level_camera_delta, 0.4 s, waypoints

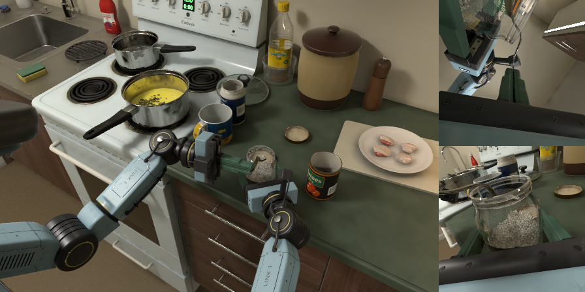R 70 659 628, -21 15 97, 98 0 22, 85. L 36 570 551, 92 -2 -39, 9 -96 25, 1. Camera 700, -3 67 74, 100 5 0

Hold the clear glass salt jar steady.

R500500500500500500484 L506497514478500509499
